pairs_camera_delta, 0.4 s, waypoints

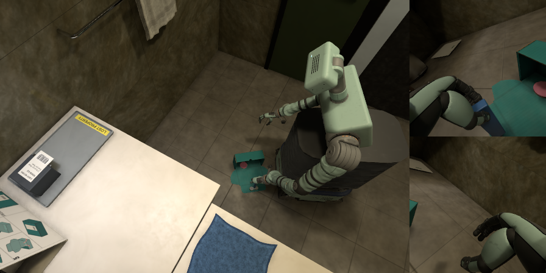R 436 -99 1746, -23 63 74, -93 -38 4, 40, tips 12 13 104, 18 66 105, 4 66 105. L 351 302 1650, 6 20 98, 98 -22 -2, 10, tips 13 -27 104, 18 -49 105, 3 -50 105. Base. Camera 1757, -2 -49 -87

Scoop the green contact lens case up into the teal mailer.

R: rotation rx=+0.1 ry=+0.0 rz=+0.0 grip=+1 thumb thumb_x=+0 thumb_y=+0 thumb_z=+0 middle middle_x=+0 middle_y=+0 middle_z=+0 | L: position x=+0 y=-4 z=-5 rotation rx=+0.1 ry=+0.1 rz=+0.0 grip=-10 thumb thumb_x=+2 thumb_y=-22 thumb_z=-9 index index_x=-1 index_y=+13 index_z=-5 middle middle_x=+1 middle_y=+8 middle_z=-4 | base forward=+0 left=+0 turn_left=+0.0
